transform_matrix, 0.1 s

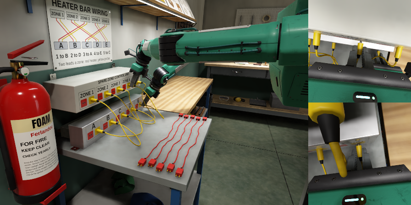R 752 -233 53, 50 -1 -87, 0 -100 1, 12. L 774 -132 190, 41 -1 -91, 0 -100 1, 13. Base. Camera 272 812 424, 35 -89 -30, -93 -38 3
right matrix: 0.868 -0.001 0.497 0.752 0.004 -1.000 -0.008 -0.233 0.497 0.009 -0.868 0.053; gripper: 0.012
left matrix: 0.914 -0.003 0.406 0.774 0.000 -1.000 -0.006 -0.132 0.406 0.006 -0.914 0.190; gripper: 0.013
base: 0.000 0.000 0.000

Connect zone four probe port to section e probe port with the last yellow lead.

right matrix: 0.858 -0.001 0.514 0.765 0.003 -1.000 -0.007 -0.233 0.514 0.008 -0.858 0.055; gripper: 0.000
left matrix: 0.906 -0.003 0.423 0.787 -0.001 -1.000 -0.005 -0.132 0.423 0.005 -0.906 0.191; gripper: 0.000
